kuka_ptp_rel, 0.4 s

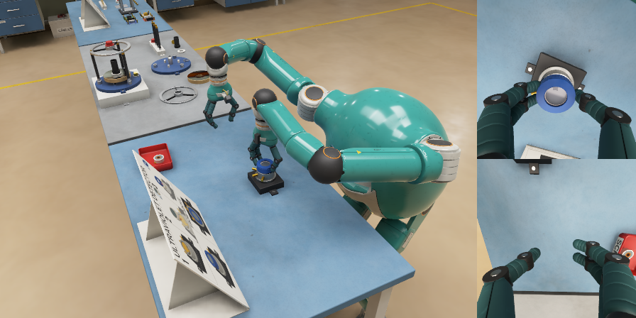R joints 106 118 -53 117 -62 104 -140, 364 -413 151, -1 0 -100, 99 -15 -1, 50, tips 0 -34 146, 12 33 147, -12 33 147. L joints 132 10 -64 83 -82 100 -160, 351 -185 79, 0 0 -100, -13 99 0, 48, tips 0 33 145, 12 -32 146, -12 -33 146. Torso joints 349. Base. Camera 1011 641 861, -45 -68 -58, -81 59 -5

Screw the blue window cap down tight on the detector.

R: GRIP(49.4)
L: PTP_REL {A1 0.11, A2 -0.16, A3 0.00, A4 -0.36, A5 0.11, A6 0.07, A7 0.05}
L: GRIP(49.1)
L: SET_thumb({thumb_x 0.0, thumb_y 33.0, thumb_z 11.1})
L: SET_index({index_x 0.0, index_y -26.1, index_z 7.1})
L: SET_middle({middle_x 0.0, middle_y -27.1, middle_z 7.1})
